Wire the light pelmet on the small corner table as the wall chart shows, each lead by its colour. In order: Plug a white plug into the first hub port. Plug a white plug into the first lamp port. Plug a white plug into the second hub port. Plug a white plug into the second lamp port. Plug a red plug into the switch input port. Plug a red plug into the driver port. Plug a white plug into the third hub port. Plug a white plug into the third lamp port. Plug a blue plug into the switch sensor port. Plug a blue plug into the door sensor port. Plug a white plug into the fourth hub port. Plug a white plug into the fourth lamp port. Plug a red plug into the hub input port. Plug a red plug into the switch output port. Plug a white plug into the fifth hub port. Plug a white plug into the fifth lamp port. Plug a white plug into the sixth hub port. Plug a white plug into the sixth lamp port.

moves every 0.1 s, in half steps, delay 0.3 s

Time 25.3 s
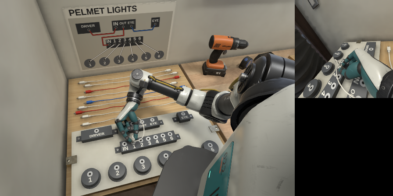C548 R495655340537552423411496455001t517535624i516558625m507545563r490543556l478542551e567621352

Rt499499500m500498503r500498503l500498504
Rt498498500i499501500m500499503r500499503l500499503
R496488505i499501500m500499507r500498506l501498506
R487474519m500501505r500499504
R482456531504496506500t499499501m500500503r500500504l500500503
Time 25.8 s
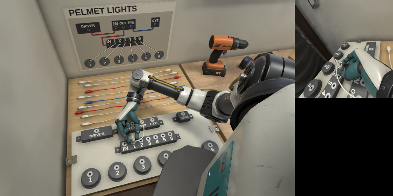C548 R495655340537552423411497455007t517531624i516563625m507544565r490542558l478540553e568621352

R480440535508490517500m500500502r500500502l500500502
R481436533511484525500m499500502r500500502
R484448526512482527500m499500502
R485466520513480530500m500500502r500499501l500500501
R480480515514482532500m500500502r500499501
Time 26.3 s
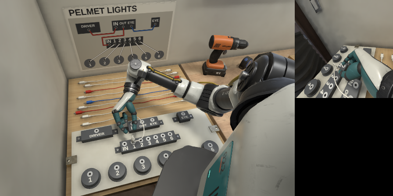C548 R492646346536558427413492451009t515529625i515564625m507543571r490541564l478539558e565618357

R475490513514482532500m500500502
R474496510514482532500
R472502509514480532500
R470504509514482532500
R467508505514482532500
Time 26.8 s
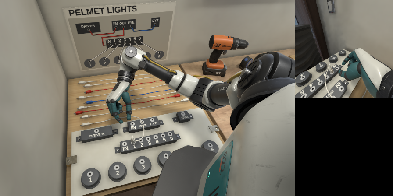C548 R486641352529575440427477436009t515529625i515564625m506543574r490540566l478539560e559615360

R469510506517482531500
R467510505517482531500
R467510505514484532500
R467512505514484532500
R467512505514482532500
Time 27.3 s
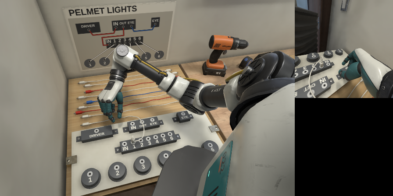C548 R478643355515588454446468422009t515529625i515564625m506543574r490540566l478539560e550616358

R467512505516482533500
R467512505516482533500
R467514505515482531500
R465512504515480531500
R464512506515480531500
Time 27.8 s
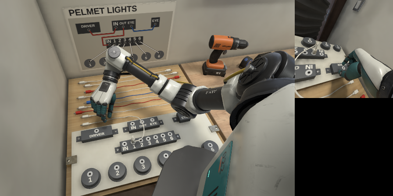C548 R469647357495594466468466411009t515529625i515564625m506543574r490540566l478539560e543617355

R465512504515480531500
R467512505515480531500
R467510505515480531500
R469508506515478531500
R470508504516476529500
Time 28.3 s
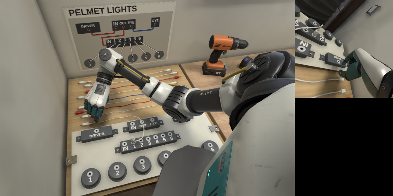C548 R459651359475594475492472404009t515529625i515564625m506543574r490540566l478539560e535617352

R472506503517476527500
R474504504514476522500
R479500502512478518500
R486496502510482513500
R491496500507486510500
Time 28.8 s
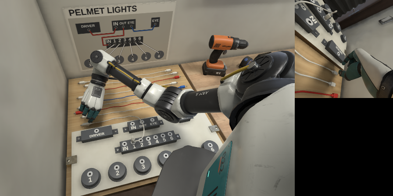C548 R450654362456587480519487403009t515529625i515564625m506543574r490540566l478539560e527616349

R496496500506492507500
R498498499503496503500
hold
hold
hold
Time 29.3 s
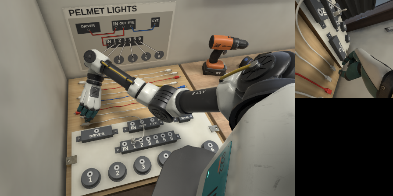C548 R447654362451585480530494405009t515529625i515564625m506543574r490540566l478539560e523614348

hold
R502496496
R502494496
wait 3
R497514497
R493532497500502500500
R493544497
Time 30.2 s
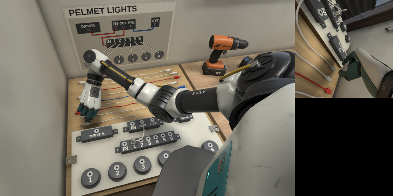C548 R448654362451585479530494405009t515529625i515564625m506543574r490540566l478539560e523614348

R495544496502502501500
R500534496
R502522496
R503508499
R501502498
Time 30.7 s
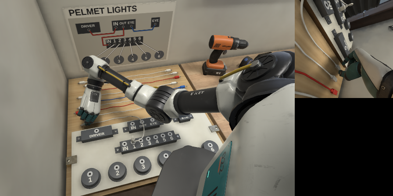C548 R446662362451585480529494405009t515529625i515564625m506543574r490540566l478539560e521614347

hold
hold
R500498496t501506500i501495500
R499496493
Rt501506500i501495500
Rt500506500i500495500
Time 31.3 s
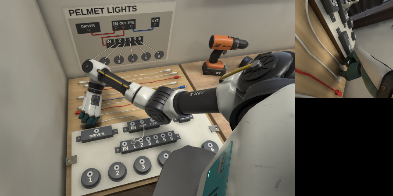C548 R446666362451585480529495404009t514530625i515564625m506543574r490540566l478539560e520614346

Rt500503499i500497499
Rt501507497i501493497m500500498r500500499l501500499
Rt502510496i502490496m500500497r500500497l501500497
Rt501506498i501494498m500500497
Rt500505499i500496499m500500497r500500497l501500497
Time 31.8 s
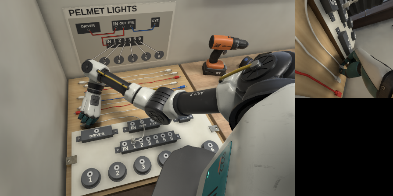C548 R446665362451585480529495404001t514535625i516559626m506543574r490540566l478539560e520614346

R501484498m500500497r500500497
R501462498499502497500m500500497r500501498l500501498
R497444488495510491500t501505498m500500497
R488434468489518484500
R482440451486524478500r499501499
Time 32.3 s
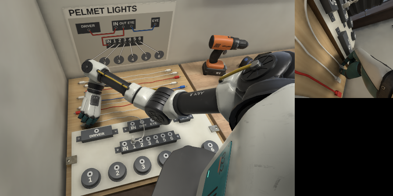C548 R446665362451585480529495404001t515535624i516559625m506544570r490540561l479539556e521614346

R481452444483526473500
R486468443484526471500
R490478443484526471500
R498486445484524471500
R506490446485524469500
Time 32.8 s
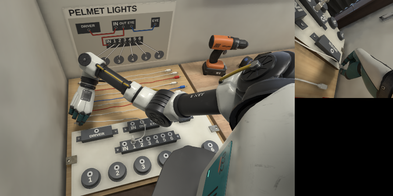C548 R443652354460589480513483402001t515535624i516559625m506544567r490541560l479540554e521615344

R512492448483522469500
R515494452483522469500
R518494453482522470500
R520494454483522469500
R522494460483520469500
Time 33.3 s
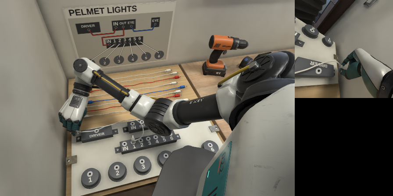C548 R444649341480594474486471405001t515535624i516559625m506544567r490541560l479540554e520619337

R521494461483518469500
R521494463484518467500
R519496462482520466500
R518496464484520467500
R518496464484518467500
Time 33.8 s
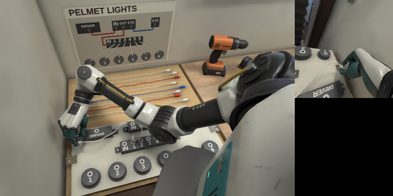C548 R449648330499592462461465415001t515535624i516559625m506544567r490541560l479540554e524623333

R517494466487518466500
R516496468485518465500
R516496468484518467500
R515498467484518467500
R515498467487518466500
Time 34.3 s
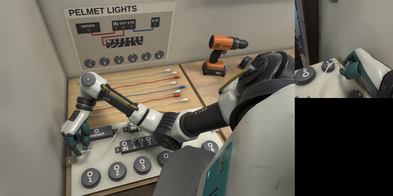C548 R454648321518583448438469428001t515535624i516559625m506544567r490541560l479540554e528625329

R513496471487518466500
R514496473486518468500
R512498477487516470500
R511498481490514474500
R507498484490510478500
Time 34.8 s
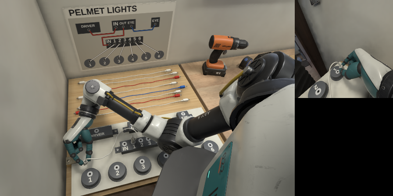C548 R458647314532568434420482443001t515535624i516559625m506544567r490541560l479540554e531628325

R506498487494508484500
R504498491496504489500
hold
hold
R499496497500502500500
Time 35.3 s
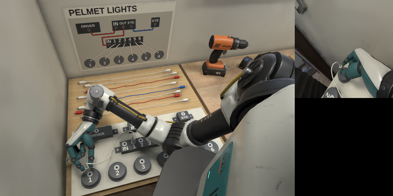C548 R461646309537554425412495453001t515535624i516559625m506544567r490541560l479540554e535630323

hold
R501498498
hold
Rt500504499i501495498
hold
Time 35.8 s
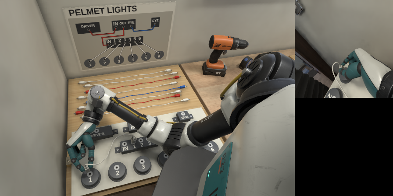C548 R461646309537553424411497455001t515535624i516559625m506544567r490541560l479540554e535630322

R501500498
hold
R501498498
hold
hold
R501508498
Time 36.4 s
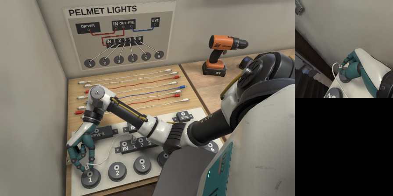C548 R461647309537553424411497455001t514535624i516558625m506544567r490541560l479540554e535630323

R501520498
R501526498
R501522498
R501514498
R502508496
R500504496
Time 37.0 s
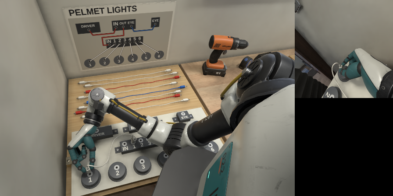C548 R461651309537553423411497455001t514535624i516558625m506544567r490541560l479540554e535630322

hold
Rt501506499
R501498498t501507498i501494498r500501499l500501499
Rt500508498i501493498m500501498r500501498l500501498
Rt500509497i501492497r500501498
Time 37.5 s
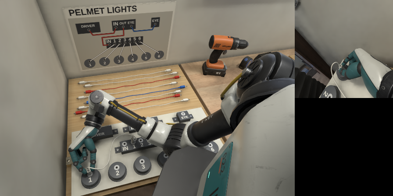C548 R461652309537553423411497455001t515535624i516558625m506544567r490541560l479540554e535630322

Rt500511497i501489497m500501497r500501498l500500498
Rt501513496i502488496r500501498
R501500498l500501499
R501502498t501516494i503485494m500500499
R501504498t501514495i502486495
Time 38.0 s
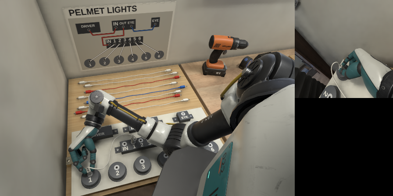C548 R461652309537553423411497455001t515536624i516558625m506545564r490543557l478541552e535630322

R502504496t501517494i502484493
R502504496t501520493i502481492
Rt502523491i504478490
Rt502525489i505476489
Rt502528487i505474487
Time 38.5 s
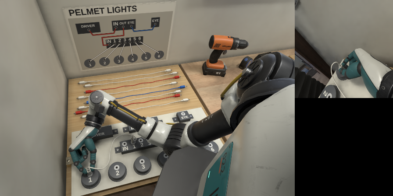C548 R461653309537553423411496455000t516536624i516557625m506545563r490543556l478542551e535630322

hold
Rt502527488
hold
hold
R501506498
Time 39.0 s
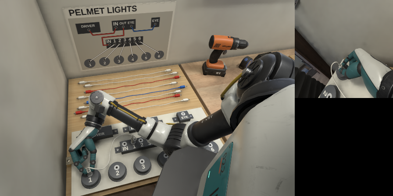C548 R461653309537553423411496455000t516537624i517557625m506545563r490543556l478542551e535630322

R501510498
R503512499
R503514497
R503516497
R504516495
hold
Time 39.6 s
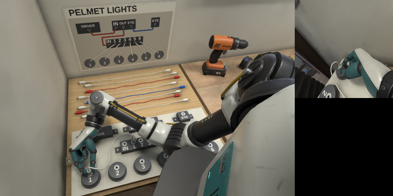C548 R461654309537553423411496455000t516537624i517557625m506545563r490543556l478542551e535630322

hold
R503504497t500521492i503479491
R502500496t500507498i501493498
R503498497t500499500i501501500
R503498497t500497500i501503500
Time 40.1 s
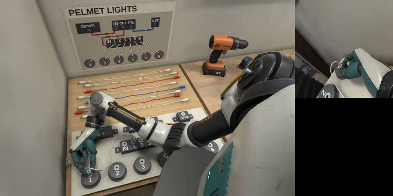C548 R461655309537553423411496455000t517537624i517557625m506545563r490543556l478542551e535630322

Rt500495500i500504500
hold
R502496496
Rt500498500m500499503r500499502l500499502
Rt499498500i499501500m500499506r500498504l500499503
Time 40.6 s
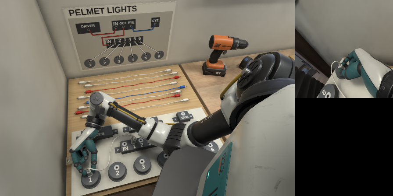C548 R461655309537553424411497455005t516534624i517562625m506545563r490543556l478542551e535630322

Rm500500506r500497504l501498505
R498496499m500498505r500499505l501499503
R492482514i499500500m500499504r500500504l500500503
R485464528504502500500m500499503r500500504l500500502
R479436537513506495500m500500502r500500502
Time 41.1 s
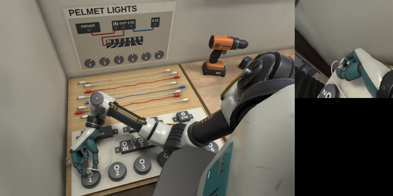C548 R461655309537553424411497455009t516530624i516564625m507544568r490541560l478541555e535630322

R482418536519512491500m500500502r500500502l501500501
R496424538525518487500m500501502
R519446541528524486500l500500501
R538470547531524485500l500499501
R547484551531524485500
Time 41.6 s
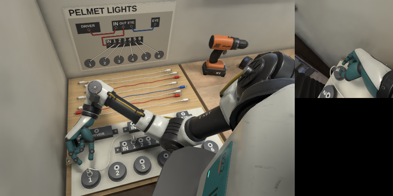C548 R458644316535557426409502458009t515530624i515564626m507543573r490540565l478540558e532628327

R551492553531522485500
R555496555529524484500
R557500554529522484500
R559502554529522484500
R561504555531522483500
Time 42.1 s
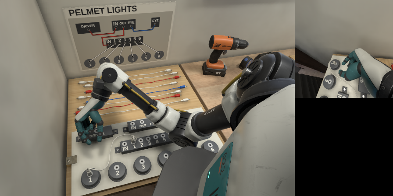C548 R467637330529572437404524484009t515530624i515564625m507543574r490540566l478539559e545629335

R563506556531524483500
R562506553531522483500
R562506553531522483500
R562508553531522483500
R562508552531522483500
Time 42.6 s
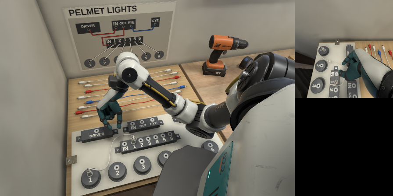C548 R482639345528583451408537511009t515530624i515564625m507543574r490540566l478539559e560626343

R561508549531522483500
R563508550531522483500
R562510552531522483500
R562510552531522483500
R563512550531522483500
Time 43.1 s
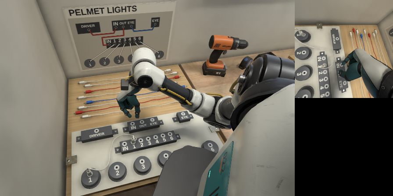C548 R497642358531589467417543536009t515530624i515564625m507543574r490540566l478539559e572623348

R564512548533520484500
R564512548533520484500
R564514548532520486500
R566516549532520486500
R567516547534520487500
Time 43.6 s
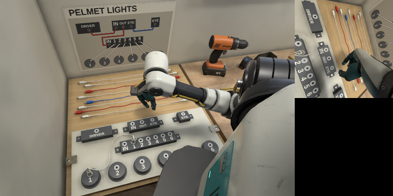C548 R513645372539591485433539562009t515530624i515564625m507543574r490540566l478539559e586617351

R567516547534522487500
R568516545534522487500
R568516545534520487500
R566518544536518488500
R561516540533518489500
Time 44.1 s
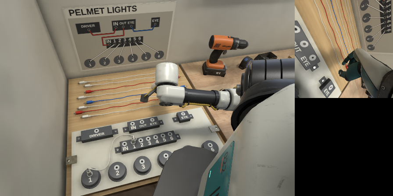C548 R531649385548588502450526582009t515529624i515564625m507543574r490540566l478539559e598610351

R555514533530516491500
R543510526525514493500
R535508520520510494500
R520504513515508496500
R510502507
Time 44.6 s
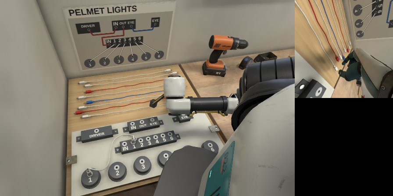C548 R549653397558579518467503594009t515529624i515564625m507543574r490540566l478539559e607607347

hold
R498498499
hold
hold
hold
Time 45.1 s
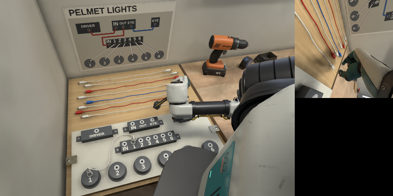C548 R553655399561576522471495596009t515529624i515564625m507543574r490540566l478539559e608608345

hold
hold
R494496499
hold
R494498499
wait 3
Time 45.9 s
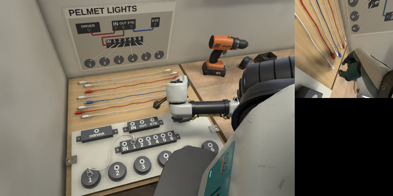C548 R553654400561576522471495596009t515529624i515564625m507543574r490540566l478539559e607608345

R503514499
R506532501501502498500
R508544501
R504544502
R500536500
R498524499
